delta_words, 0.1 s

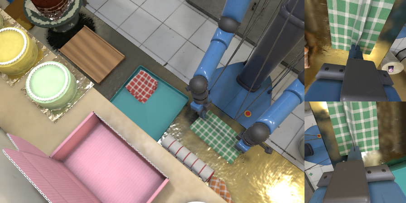R 182 1228 350, 18 92 -35, -69 -14 -71, 2. L 341 1232 195, -10 99 -10, 69 14 71, 2. Base. Camera 2078, -5 94 33, 100 5 0

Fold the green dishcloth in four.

R left 3 up 5 near 3 close 1 L left 3 up 5 near 3 tipaway 0 close 1
